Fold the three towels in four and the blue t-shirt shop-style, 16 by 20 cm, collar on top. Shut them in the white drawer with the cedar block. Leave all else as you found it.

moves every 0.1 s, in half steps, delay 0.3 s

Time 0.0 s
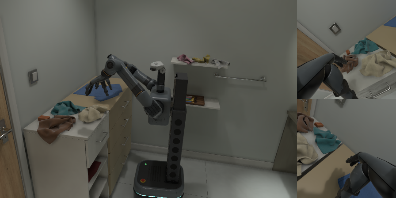C522 R417662692500600500400500508096t517487622i529606624m506607625r482607621e466644771 L425637597501600499600499491096t517513622i529394623m506393625r482393621e512649575

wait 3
Re499496502 Le490510493
Re499494504 Le481516488
R500502500e498492506 L500502500e477520487
Re498490506 Le473522485
Re498488506 L499500502e473520487
Re496486505 Le472520489
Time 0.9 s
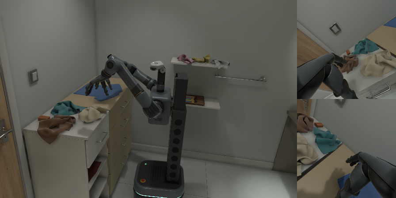C522 R417662692500600500400500508096t517487622i529606624m506607625r482607621e466643772 L425637597500600499600500491096t517513622i529394623m506393625r482393621e510651573

Re496486505 Le476518490
Re496484507 Le479514494
Re498482508 Le481512494
Re498480508 Le485510495
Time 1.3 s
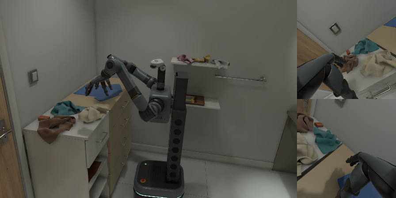C522 R417662692500600500400500508096t517487622i529606624m506607625r482607621e465640773 L425637597500600499600500491096t517513622i529394623m506393625r482393621e504655571

Re496478507 Le489506496
R500502500e496476507 L500502500e491504495
Re496476507 Le492504498
Re496476507 Le494502498
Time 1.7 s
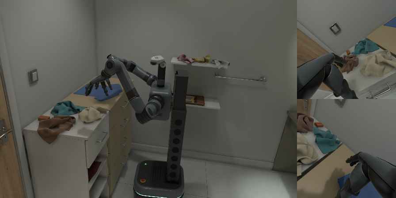C522 R417662692500600500400500508096t517487622i529606624m506607625r482607621e465636774 L425637597500600500600500491096t517513622i529394623m506393625r482393621e500658569

Re496474507 Le498500499
Re496474507 Le500498500
Re496474505 Le502498501
Re496476505 Le504496501
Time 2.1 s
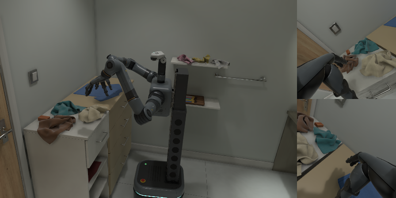C522 R417663692500600500400500508096t517487622i529606624m506607625r482607621e464631776 L425637597500600499600500491096t517513622i529394623m506393625r482393621e499659568

R499500502e496476505 Le506494502
Re497474503 L499500502e508494502
Re497474503 Le508494502
Re495476503 Le510494503
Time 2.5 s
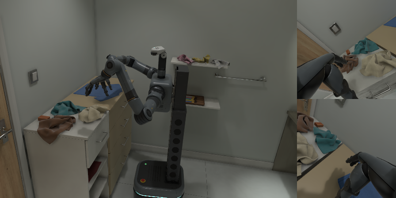C522 R417663692500600500400500508096t517487622i529606624m506607625r482607621e463625777 L425637597500600500600500491096t517513622i529394623m506393625r482393621e499659569

Re496476501 Le511492504
Re496476501 Le511490504
Re496476501 Le511490504
Re496476501 Le513490506
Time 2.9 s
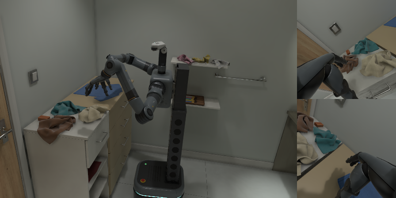C522 R417663692500600500400500508096t517487622i529606623m506607625r482607621e462620778 L425637597500600499600500491096t517513622i529394623m506393625r482393621e501658569

Re496476501 Le515488507
R500498500e496474499 L500498500e517486505
Re496476499 Le517486505
Re496476499 Le517486507
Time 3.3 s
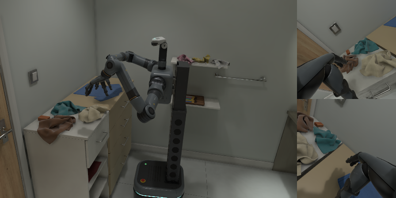C522 R417663692500600500400500508096t517487622i529606624m506607625r482607621e461615778 L425637597500600499600500491096t517513622i529394623m506393625r482393621e504656570

Re496478499 Le517486507
Re498482499 Le515488505
Re498486499 Le511488504
Re498488499 Le510490503
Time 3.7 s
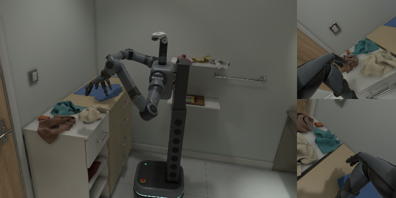C522 R417662692500600500400500508096t517487622i529606623m506607625r482607621e461609778 L425637597500600499600500491096t517513622i529394623m506393625r482393621e507653572

Re498488499 Le510490503
R500498500e498490499 Le507492504
Re499492502 L500498500
hold
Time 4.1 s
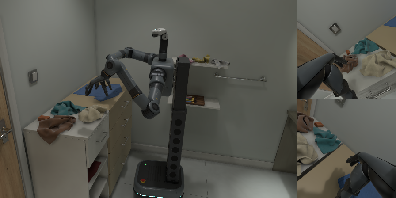C522 R417663692500600500400500508096t517487622i529606623m506607625r482607621e460606778 L425637597500600499600500491096t517513622i529394623m506393625r482393621e510650573

hold
hold
hold
hold
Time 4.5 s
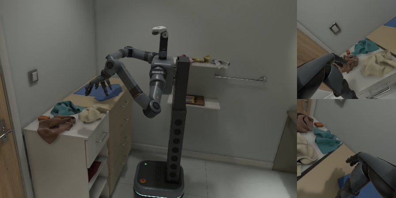C522 R417662692500600500400500508096t517487622i529606623m506607625r482607621e460604778 L425637597500600499600500491096t517513622i529394623m506393625r482393621e512649573

R502500499498500499500
R510506495494502494500
R518514489488502490500
R527518481482504484500e501514504
R535520475475506480500e503516509
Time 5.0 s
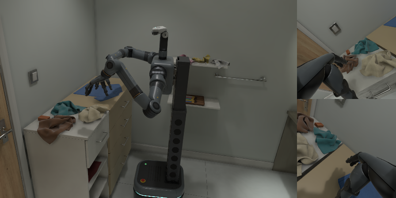C522 R417663691501600499400501508096t517487622i529606623m506607625r482607621e460604778 L425637597500600499600500491096t517513622i529394623m506393625r482393621e512649573

R543522469468506474500e505532516
R551520463464508468500e507540519
R557516459457514464500e511540520
R560508454452518458500e514546523
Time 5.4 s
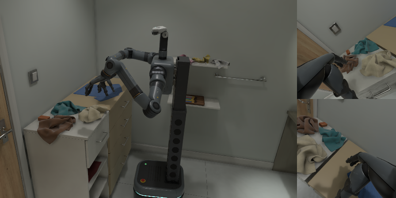C522 R424667686514598483402516510096t517487622i529606623m506607625r482607621e460608780 L425637597500600499600499491096t517513622i529394623m506393625r482393621e512649573

R559494451448522453500e519554527
R557480451443528447500e523558526
R552468453439534439500e529562528
R538452459437540433500e535566530
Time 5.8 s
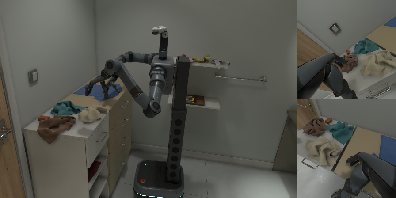C522 R436669677534583455410542511096t517487622i529606623m506607625r482607621e462617784 L425637597500600499600499491096t517513622i529394623m506393625r482393621e512649573

R518440470436546428500e542568532
R496434484434550421500e549568532
R474432502434556415500e557568532
R446436525434562409500e566568531
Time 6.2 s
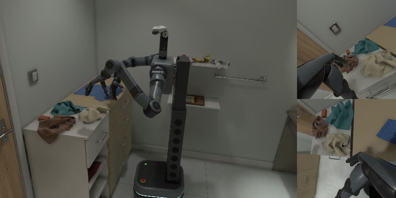C522 R447660665544535417440580502096t517487622i529606623m506607625r482607621e468630789 L425637597500600499600500491096t517513622i529394623m506393625r482393621e512649573

R421448551434564402500e573566529
R401470578433568398500e578562526
R387488608434572400500e582554525
R384500632436572407500e580540525
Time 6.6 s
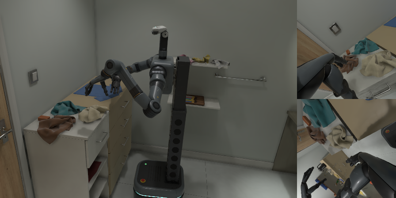C522 R440644665506472404494596472096t517487622i529606623m506607625r482607621e480644796 L425637597500600499600500491096t517513622i529394623m506393625r482393621e512649573

R387502649441568419500e572524524
R399496657450566432500
R416486658456562445500
R432474653464556455500e537490522
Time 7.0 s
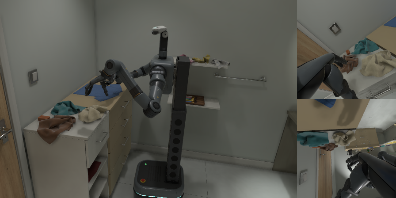C522 R414639688433456441528559424096t517487622i529606623m506607625r482607621e496654802 L425637597500600500600499491096t517513622i529394623m506393625r482393621e512649573

R447468645471550460500e528480523
R464470631476542461500e522472524
R479472617478536462500e518470522
R489482605480532463500e515468519
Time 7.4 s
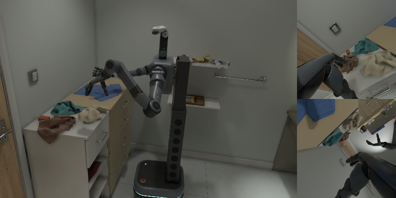C522 R392637728401485495502518402096t517487622i529606623m506607625r482607621e506652808 L425637597500600499600499491096t517513622i529394623m506393625r482393621e512649573

R496492595481528461500e515464519
R505502585480524456500e515462519
R513510573476520455500e516464517
R520514565474518456500e516464515
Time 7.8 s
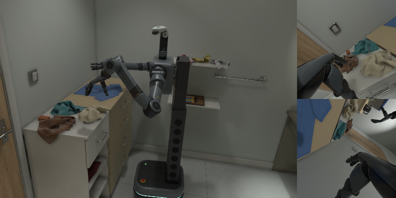C522 R388634754403516520480505402096t517487622i529606623m506607625r482607621e511645813 L425637597500600499600500491096t517513622i529394623m506393625r482393621e512649573

R526514558474518456500e517464514
R532516552474516454500
R536514547474514456500
R540512540476514457500
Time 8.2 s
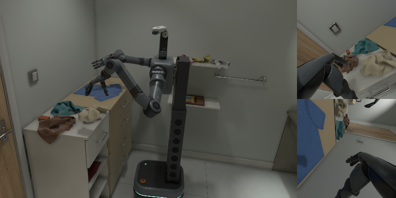C522 R392638770418550527467496406096t517487622i529606623m506607625r482607621e515637817 L425637597500600499600500491096t517513622i529394623m506393625r482393621e512649573

R544512534478514458500e518458510
R547508531477514459500e522456509
R550504528478512462500e523456507
R549500524482510463500e515456505
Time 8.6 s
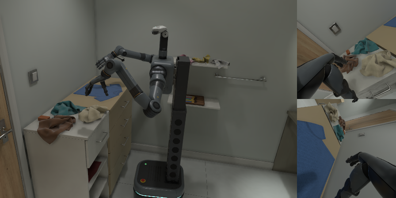C522 R400642779439576523456492410096t517487622i529606623m506607625r482607621e518629820 L425637597500600499600500491096t517513622i529394623m506393625r482393621e512649573

R548498521483510466500e513456504
R545494518485510468500e515458500
R540492512486510471500e513464500
R537490509489508474500e509468499
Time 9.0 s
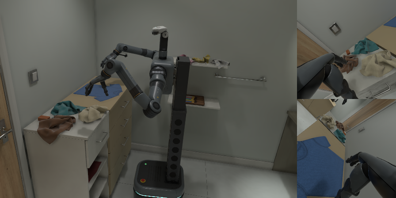C522 R412643785465593514446492416096t517487622i529606623m506607625r482607621e523619821 L425637597500600499600500491096t517513622i529394623m506393625r482393621e512649573

R531490508490506478500e507470498
R528490504491504481500e507476498
R522490503494504486500e507480498
R516494501495504490500e507484498
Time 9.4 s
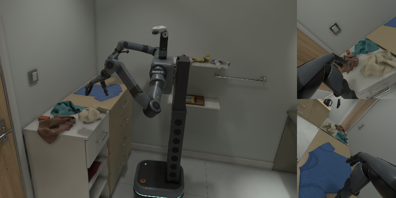C522 R422642788489599505439497421096t517487622i529606623m506607625r482607621e526611821 L425637597500600499600500491096t517513622i529394623m506393625r482393621e512649573

R511496499496502493500
R506496500
hold
hold
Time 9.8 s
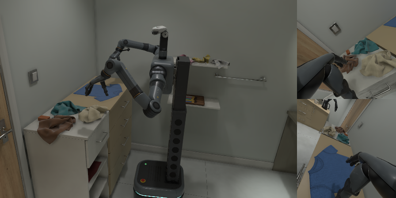C522 R427640788499600500436499423096t517487622i529606623m506607625r482607621e527606821 L425637597500600499600499491096t517513622i529394623m506393625r482393621e512649573

hold
B506500500
B520500500
B534500500
B541500500
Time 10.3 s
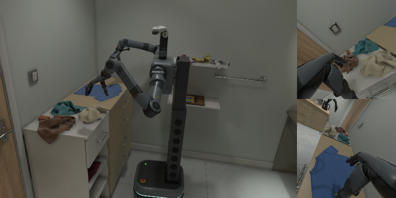C522 R428640788500600500436500423096t517487622i529606623m506607625r482607621e528606821 L425637597500600499600500491096t517513622i529394623m506393625r482393621e512649573

B539500500
R498500499501500498500 B529500500
R511494499
hold
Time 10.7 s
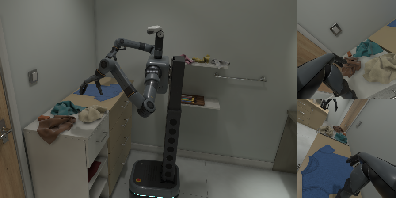C522 R416640789499600500436500423096t517487622i529606623m506607625r482607621e515606822 L413637598500600499600500491096t517513622i529394623m506393625r482393621e499649574

hold
hold
hold
hold
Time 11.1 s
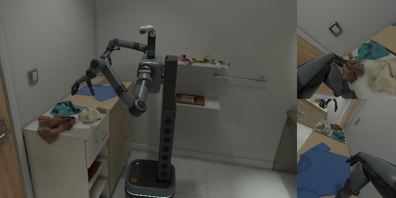C522 R407640790501600500436501423096t517487622i529606623m506607625r482607621e507606823 L404637599501600499600499491096t517513622i529394623m506393625r482393621e492649575

hold
hold
hold
hold
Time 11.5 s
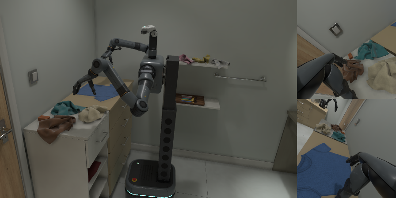C522 R407640790500600500436500423096t517487622i529606623m506607625r482607621e508606823 L405637599501600499600499491096t517513622i529394623m506393625r482393621e492649575

R494502500500498500500t500503501i500497501m500497500r500497500 L488502517500506500500t500497501i500503501m500503500r500503500
R489502501t500508502i499492501m500491500r501491500 L480502538500514500500t500492502i499508501m500509500r501509500
R488502505502496501500t500511501i499489501m500488500r501488500 L477502556500522500500t500489501i499511501m500512500r501512500
R488502505501494502500t500511501i499488500m500488500r501488500 L474502570500528500500t500489501i499512500m500512500r501512500
